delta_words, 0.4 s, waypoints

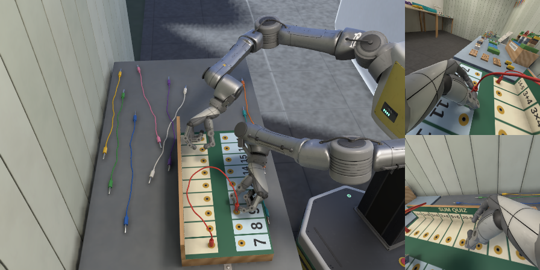R -6 935 870, 3 71 -71, -100 0 -3, 11, tips 17 31 122, 18 70 123, 7 47 80, -11 44 71. L 111 986 669, -65 63 -43, -57 -3 82, 0, tips 18 -40 122, 20 -63 123, 7 -49 68, -11 -46 60. Base. Camera 1056, 0 71 71, 100 0 0

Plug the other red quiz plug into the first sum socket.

R right 0 open 1t500500500i500500500m500500499r500500500 L left 1 down 1 near 1 tipaway 0t502478489i502518490m500500500r500500500 B500500500
